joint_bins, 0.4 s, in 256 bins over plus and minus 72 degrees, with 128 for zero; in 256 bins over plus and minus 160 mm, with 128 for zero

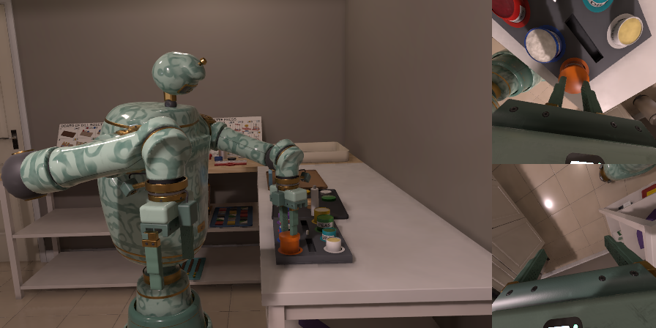R joints 97 98 -77 102 136 -125 48, 341 -563 192, 1 0 -100, -1 100 0, 110. L joints 78 -2 -73 83 115 -131 -4, 449 -68 89, 1 1 -100, 76 -65 0, 30. Torso joints 308. Base. Camera 655 -1161 490, -28 94 -19, 96 28 -4

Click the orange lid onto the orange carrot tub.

128 128 128 128 128 128 128 255 124 128 128 127 123 130 125 69 128 128 128 128
